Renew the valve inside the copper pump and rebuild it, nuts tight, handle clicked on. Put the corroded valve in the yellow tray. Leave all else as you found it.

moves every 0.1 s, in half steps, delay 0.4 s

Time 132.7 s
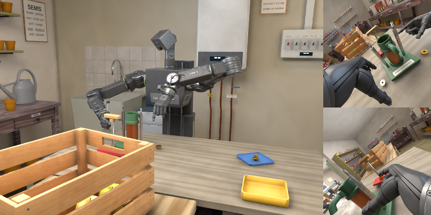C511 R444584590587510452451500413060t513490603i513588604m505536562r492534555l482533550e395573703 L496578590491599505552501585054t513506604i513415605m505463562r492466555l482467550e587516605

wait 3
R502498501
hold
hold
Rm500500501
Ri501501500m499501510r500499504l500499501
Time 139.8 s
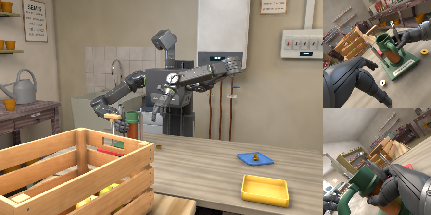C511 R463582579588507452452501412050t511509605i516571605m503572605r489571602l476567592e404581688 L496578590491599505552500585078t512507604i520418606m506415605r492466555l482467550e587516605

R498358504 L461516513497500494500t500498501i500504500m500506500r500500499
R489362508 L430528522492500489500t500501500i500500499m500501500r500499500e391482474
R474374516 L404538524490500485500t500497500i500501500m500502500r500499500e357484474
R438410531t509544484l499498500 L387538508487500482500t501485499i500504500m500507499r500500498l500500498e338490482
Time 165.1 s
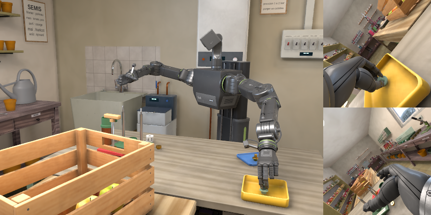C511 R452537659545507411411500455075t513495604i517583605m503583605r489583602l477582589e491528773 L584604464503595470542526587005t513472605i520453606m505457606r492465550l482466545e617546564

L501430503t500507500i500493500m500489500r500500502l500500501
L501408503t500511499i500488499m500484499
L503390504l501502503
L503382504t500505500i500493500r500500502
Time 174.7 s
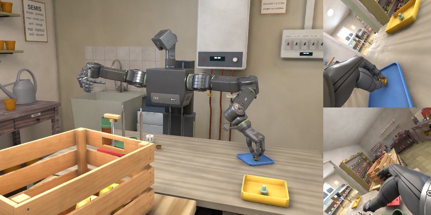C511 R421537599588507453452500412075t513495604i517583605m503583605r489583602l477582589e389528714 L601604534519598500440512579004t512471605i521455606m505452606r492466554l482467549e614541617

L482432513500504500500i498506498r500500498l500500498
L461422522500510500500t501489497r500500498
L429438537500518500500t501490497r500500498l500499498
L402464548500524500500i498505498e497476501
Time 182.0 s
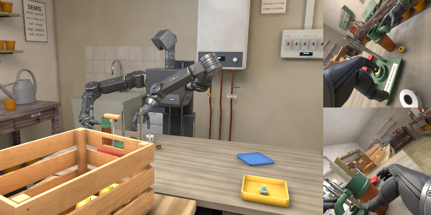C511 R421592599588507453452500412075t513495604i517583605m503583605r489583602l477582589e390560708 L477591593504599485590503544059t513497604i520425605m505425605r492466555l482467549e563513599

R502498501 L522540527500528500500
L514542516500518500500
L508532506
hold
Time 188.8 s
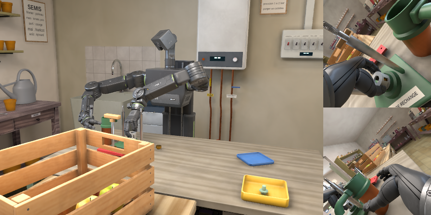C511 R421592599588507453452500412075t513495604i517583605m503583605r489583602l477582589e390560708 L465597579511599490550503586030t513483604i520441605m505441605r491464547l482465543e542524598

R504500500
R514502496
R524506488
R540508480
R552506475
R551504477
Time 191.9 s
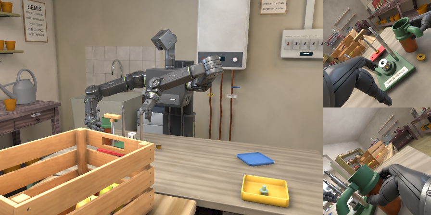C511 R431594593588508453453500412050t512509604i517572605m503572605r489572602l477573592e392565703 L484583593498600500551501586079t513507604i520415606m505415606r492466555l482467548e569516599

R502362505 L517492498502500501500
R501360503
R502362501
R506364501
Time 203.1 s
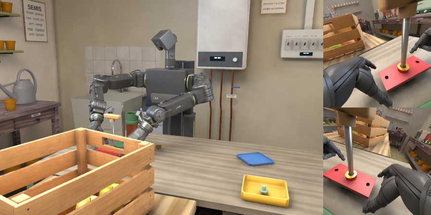C511 R431603557539590479452500412051t513495604i512581606m505537562r492534556l482533550e413545660 L463603540462590521548500588057t513509604i513417605m505463562r492466555l482467550e551546594

Rt500504500 Lt500496500i500504500
Ri500503499 Lt500496500i500504500
Rt501512500i501490502m500500498r500500498l500500498 Lt500496500i500504500
R501498503t502523497i501477502m500500497 Lt500496500i500504500
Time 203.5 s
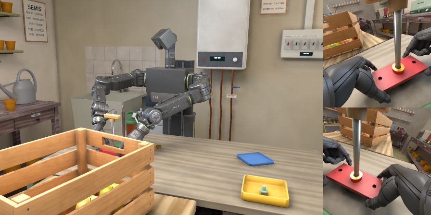C511 R434605555539590480453500412040t513504605i513577607m505537562r492534556l482533550e416546657 L459605542461590520546500589046t513502605i513423606m505463562r492466555l482467550e547546594

Rt502530494i501471499r500500497l501500498 Lt500496500i500504500
Ri501473499m500500497l501500498 Lt500499500i500499500
Rt503530493i502473497m500500497r500500498 Lt500490500i500511499m500500499r500500499l500500499
R501498503499500502500i502475497r500500498l500500498 Lt501478498i502523496m500500497r500500498l500500498
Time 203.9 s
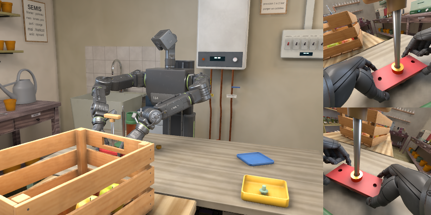C511 R434605555539590480453500412035t512509605i513577607m505537562r492534555l482533549e416547657 L459605542461590520546500589039t513497605i513429606m505463562r492466555l482467550e548546594

Rm500500497r500500498l500500498 Lt502468495i503532492l501500498
Ri501474497r500500498 Lm500500497r500500497l501500498
Lt502467493i504533491m500500497l501499498
Rm500500498r500500498l500501498 Lr500500498
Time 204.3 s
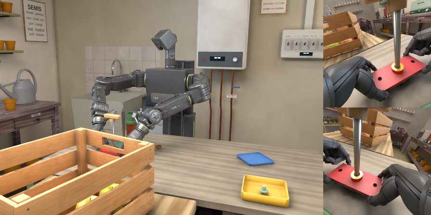C511 R434605555539590480454501411032t512510605i513573608m505537558r492534553l483533547e416547657 L459605542461590520546500589037t513496605i513429605m505463562r492466555l482467550e548546594

R501494503 L501494503m500500497r500500498l500500498
R501478503 L501478503r500500498l500500498
R501456503m500501498r500501498l500501499 L501456503
R501422503 L503422504m500500498r500500498l500500498
R502394505 L503394506
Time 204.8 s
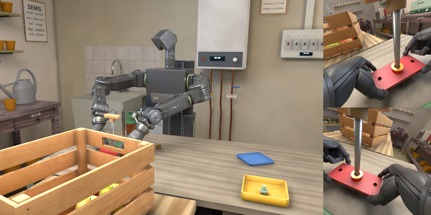C511 R434605555539590480454500411032t512511605i513575607m505537555r492533550l482533545e416547657 L459605542461590520546500589034t513494605i513431605m505463558r492466552l482466547e547546594

R502378505 L503378506
R502378505e501446503 L502378505t502468494m500499498r500499499l500499499e503446504
R500390504r499501499e506450501 L503392504e498450504
R501402503e508458497 L503402504
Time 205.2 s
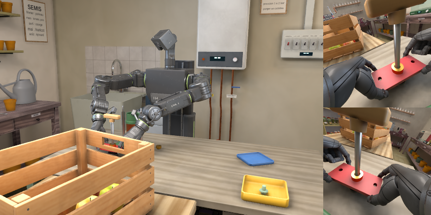C511 R434598554539590480454500411032t512511605i513575607m505538553r492534548l482535543e415541658 L459598541461590520546500589034t513494605i513431605m505463555r492467549l482466544e549541594

R500398504e509460500 L503398504
R501386503e515456497 L503386504r500499499
R500372504e520450497 L502374505
R502366505e526450493 L502368505
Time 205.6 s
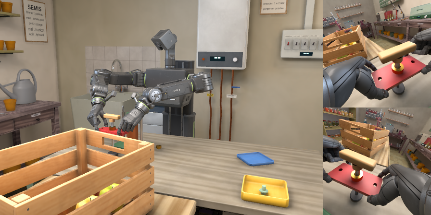C511 R434580555538590480454500411032t512511605i513575607m505538552r492535547l482535543e414534659 L459580542461590520546500589035t513494605i513431605m505462553r492466548l482466543e551533594

R502366505e532452490 L502366505
R503368506e539454487 L503368506
R509372516e535450494 L509372516500502500500
R519380533500502500500 L517378532500504500500
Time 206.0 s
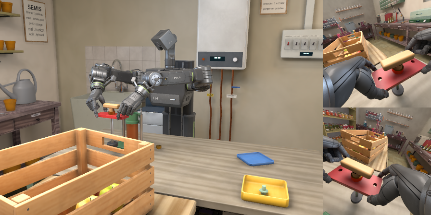C511 R434562554538590480454500411032t512511605i513575607m505538552r491535547l482535543e416526660 L459562541461590520546500589035t513494605i513431605m505462553r492465547l482465543e550525596

R537402563500506500500 L534402559500506500500
R552430591500508500500 L549430583500508500500
R564462611500510500500e450452578 L560464600500510500500e605474508
R569484618500512500500e453458579 L564482606500512500500e606482509
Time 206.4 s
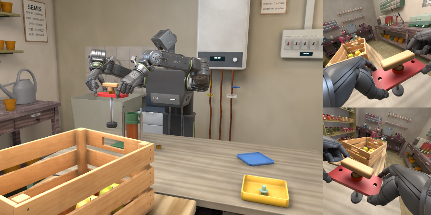C511 R435537556539590480454500411032t512511605i513575607m505538552r491535547l482535543e421514660 L459537542462590521547500589035t513494605i513431605m505462553r492465547l482465543e546514600

R566500614500512500500e464464572 L563498603500512500500e601492510
R559510602500510500500e474474558 L555508592502512501500e585500511
R541522572e482488538 L538522565
R521532541 L522530536503506499500
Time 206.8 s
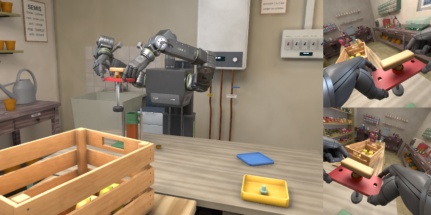C511 R443526570537590478449500414032t512511605i513575607m505538552r491535547l482535543e414505672 L467526556462590522550500586035t513494605i513431605m505462553r492465547l482465543e563508602

R507528517 L509526514
Rt505529493r500501500
hold
hold
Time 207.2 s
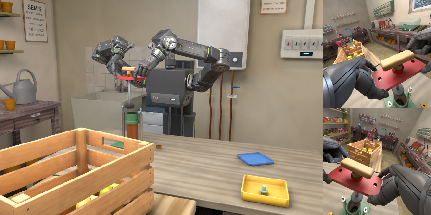C511 R452527585536590476445499417032t511511605i513575607m505538552r491535547l482535543e411502680 L475527569463590523555501584035t513494605i513431605m505462553r492465547l482465543e574508603

hold
hold
hold
R499498502500502500500
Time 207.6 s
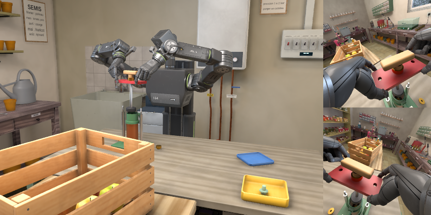C511 R453531586536590476445500417032t513511605i513575607m505538552r491536547l482535543e410503681 L476531570464590525556500583035t513494605i513431605m505462553r492465547l482465543e576509603

R499498502
L502496505
hold
hold
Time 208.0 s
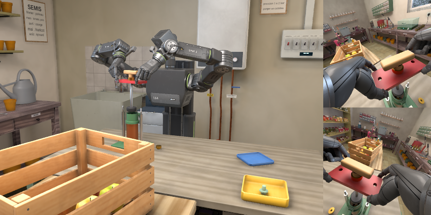C511 R453531586536590476445500417033t513511605i513575607m505538552r491536547l482535543e410503681 L476531571464590525556500583035t513494605i513431605m505462553r492465547l482465543e576509603

hold
R502502505500498500500 L505500507500500500500
R505508507 L509508509500498500500
R505516507 L509516509
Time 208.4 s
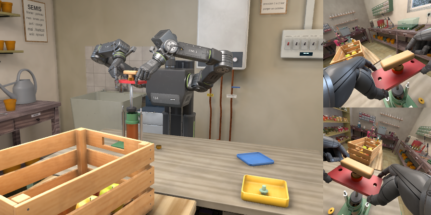C511 R453531586536590476444501417033t512511605i513575607m505538552r491536547l482535543e410503681 L476531571464590525556500583035t513494605i513431605m505462553r492465547l482465543e576509603

R503526506 L505526507
R500538504 L502538505
R498550504 L500550504
R499562502 L501562503
R499570502e489526492 L501570503e505524491
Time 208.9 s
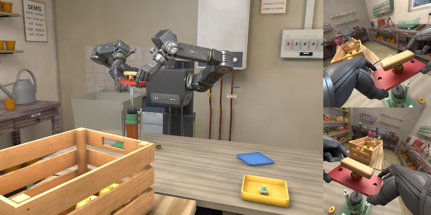C511 R454533587536590477445501416033t512511605i513575607m505538552r491536547l482535543e409503681 L477533571463590524555500584035t513494605i513431605m505462553r492465547l482465543e577510603

R501574503e490526493 L501574503e503524490
R498572504e491526491 L500572504e500522491
R498560504e493522492 L502560505
R498544504 L503546504
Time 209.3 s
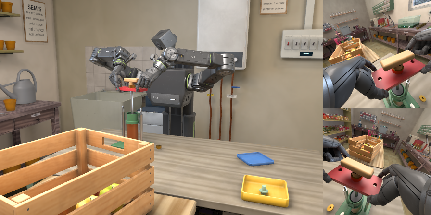C511 R453542587537590477445501416032t512511605i513575607m505538552r491536547l482535543e407507680 L477541572463590524555500584035t513494605i513431605m505462553r492465547l482465543e578513602

R500524504 L503524504
hold
hold
hold
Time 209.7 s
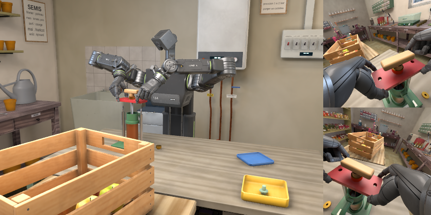C511 R453555587537590477445501416032t512511605i513575607m505538552r491536547l482535543e406511679 L477555571464590524555500584035t513494605i513431605m505462553r492465547l482465543e579517601

hold
R499496502 L501496503
R499500502 L501500503
R499504502 L501504503
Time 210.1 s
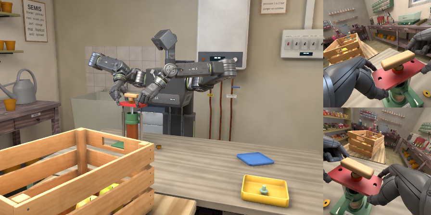C511 R453558587537590477445501416033t512511605i513574607m505538552r491536547l482535543e405512679 L477558571463590524555500584035t513494605i513431605m505462553r492465547l482465543e580518600

R501508503 L503508504
R501510503 L503510504
R501510503 L503512504
R501510503 L501512503500500500500
R501510503 L501510503
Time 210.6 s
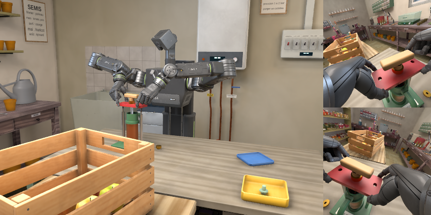C511 R453559587537590477445501416033t512511605i513574607m505538552r491536547l482535543e405513678 L477559571464590524555500584035t513494605i513431605m505462553r492465547l482465543e579519600

R501510503 L500510504
R499510502 L502510505
R500510504 L502510505
R500510504 L503510504
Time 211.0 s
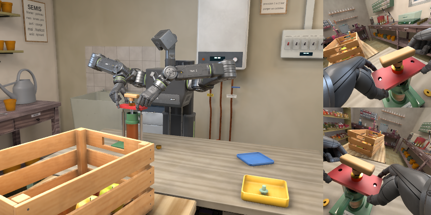C511 R453562587537590477445501416032t512511605i513574607m505538552r491536547l482535543e405514678 L477562571463590524555500584035t513494605i513431605m505462553r492465547l482465543e580520600

R500510504 L501510503
R499510502 L501510503
R499510502 L501512503
R501510503 L503510504
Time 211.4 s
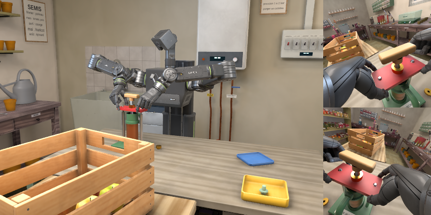C511 R453564587537590477445501416032t512511605i513574607m505538552r491536547l482535543e405515677 L477564571463590524554500584035t513494605i513431605m505462553r492465547l482465543e580521599

R501510503 L503508504
L502504505
hold
R501496503500500500500 L501496503
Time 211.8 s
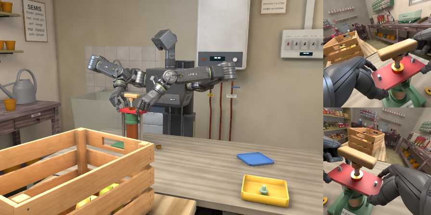C511 R453567587536590477445501416033t512511605i513574607m505538552r491536547l482535543e404516677 L477567571463590524554500584035t513494605i513431605m505462553r492465547l482465543e579522599

hold
hold
hold
hold
